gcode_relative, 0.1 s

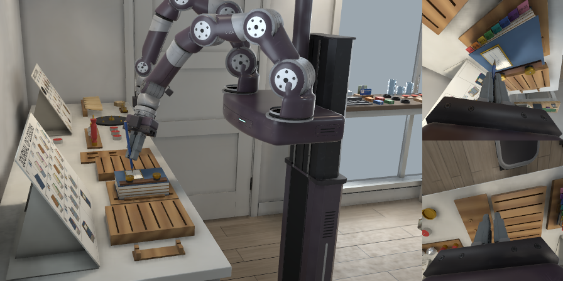R 374 -323 991, 0 0 -100, 2 100 0, 12. L 463 -43 980, 36 39 -85, -72 69 1, 7. Base. Camera 645 1284 1426, -30 -91 -28, -95 30 3

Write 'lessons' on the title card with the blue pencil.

T2 G91 G1 X-1.0 Y0.1 Z-0.5 A0.0 B0.0 C0.0 S0.0
